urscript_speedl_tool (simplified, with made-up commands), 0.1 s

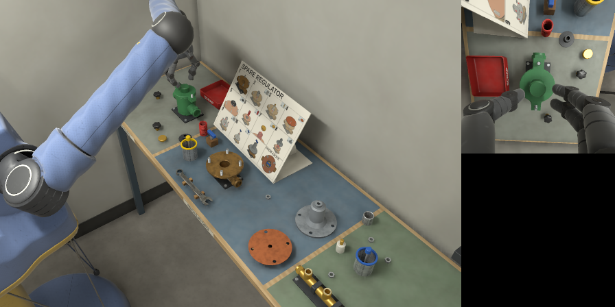R -223 1054 1591, 0 100 0, -82 -1 -57, 49, tips 0 -37 177, 15 36 178, -15 35 178. Base. Camera 1233, -2 68 73, 100 2 0

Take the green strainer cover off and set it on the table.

speedl(in_tool([0.006, -0.011, 0.072, 0.00, 0.00, 0.00]), a=5)
rq_move(172)
set_thumb([0.000, 0.000, 0.000])
set_index([0.000, 0.000, 0.000])
set_middle([0.000, 0.000, 0.000])
set_base([0.000, 0.000, 0.00])
